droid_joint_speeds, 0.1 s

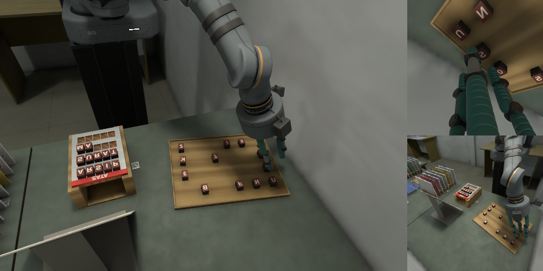R joints -16 -11 66 62 16 46 7, 667 372 54, 9 38 -92, -20 -90 -39, 39. Torso joints 764. Camera 1000 28 562, -65 27 -71, 34 94 5

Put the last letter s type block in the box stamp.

[0.00, 0.02, 0.12, -0.11, 0.01, 0.00, -0.03, 0.70, -0.001]
